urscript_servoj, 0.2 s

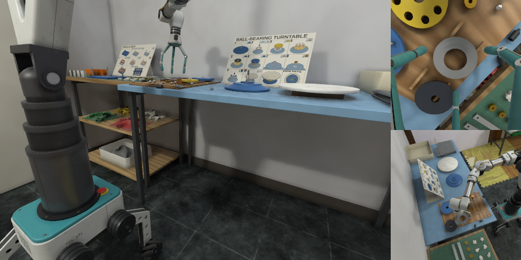R joints 103 1 -99 55 107 -91 -48, 693 52 848, -15 0 -99, -20 98 3, 130, tips 0 -72 199, 62 36 199, -62 36 199. Torso joints 247. Base. Camera -245 -678 879, 81 49 -33, 52 -85 2
servoj([1.8046, 0.0131, -1.7342, 0.9641, 1.8672, -1.5839, -0.8440])
rq_move(65)
set_thumb([0.000, -0.072, 0.199])
set_index([0.062, 0.036, 0.199])
set_middle([-0.062, 0.036, 0.199])
set_torso([0.247])
set_base([0.000, 0.000, 0.0000])

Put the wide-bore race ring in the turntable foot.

servoj([1.7827, 0.0188, -1.7411, 0.9772, 1.8531, -1.5630, -0.8388])
rq_move(64)
set_index([0.063, 0.036, 0.199])
set_middle([-0.063, 0.036, 0.199])
